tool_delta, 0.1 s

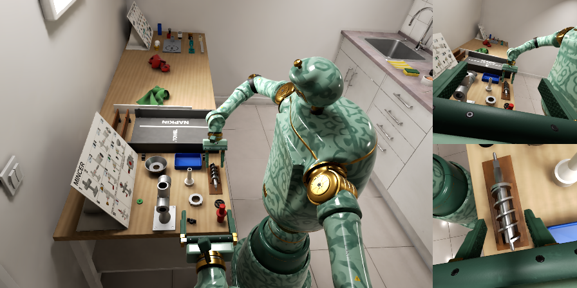R 71 956 971, 5 85 -53, -100 0 -9, 59. L 28 647 463, -9 0 100, 100 1 9, 110. Base. Camera 1811, 5 65 76, 100 -8 0

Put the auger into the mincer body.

R490501515500500500494 L500500500 B500500500
